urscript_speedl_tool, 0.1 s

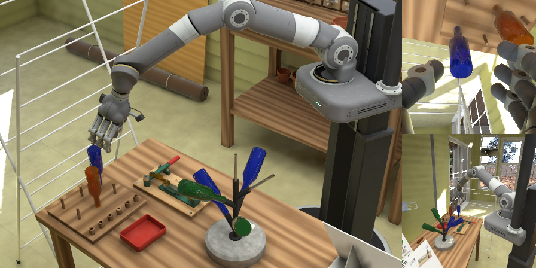R -355 1136 1601, -32 95 1, -41 -13 -90, 62, tips 0 -43 176, 30 41 178, 0 42 178, -30 42 178. Base. Camera 1388, -2 58 82, 100 3 0

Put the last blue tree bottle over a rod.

speedl(in_tool([-0.118, -0.027, 0.086, 0.04, -0.19, -0.61]), a=5)
rq_move(152)
set_thumb([0.000, 0.000, 0.000])
set_index([0.000, 0.000, 0.000])
set_middle([0.000, 0.000, 0.000])
set_ring([0.000, 0.000, 0.000])
set_base([0.000, 0.000, 0.00])
